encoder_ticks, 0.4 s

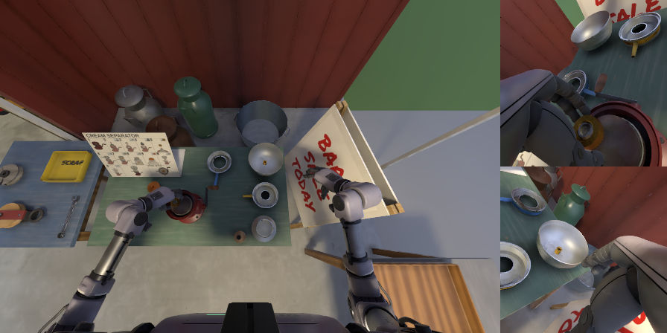R joints -11 20 126 32 -77 -17, 400 -279 284, 0 0 -100, 87 50 0, 96, tips 15 -12 123, 26 105 124, 5 106 125, -16 106 122, -40 102 103. L joints -24 39 116 54 -55 -33, 340 350 210, -1 1 -100, -74 68 2, 47, tips 15 -16 124, 23 -78 125, 5 -77 125, -11 -41 65, -27 -38 59. Torso joints 619. Base. Head 0 69. Camera 216 0 987, 36 0 -93, 0 -100 0
1925,2270,3477,2410,1168,1857,96,15,-12,123,26,105,124,5,106,125,-16,106,122,-40,102,103,1777,2497,3371,2666,1417,1678,47,15,-16,124,23,-78,125,5,-77,125,-11,-41,65,-27,-38,59,619,0,0,2048,2048,2830

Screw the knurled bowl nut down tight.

1925,2269,3477,2408,1167,1856,96,15,-12,123,26,105,124,5,106,125,-16,106,122,-40,102,103,1745,2241,3404,2086,1410,2269,47,15,-15,124,24,-78,125,5,-77,125,-11,-40,66,-27,-38,59,619,0,0,2048,2047,2830
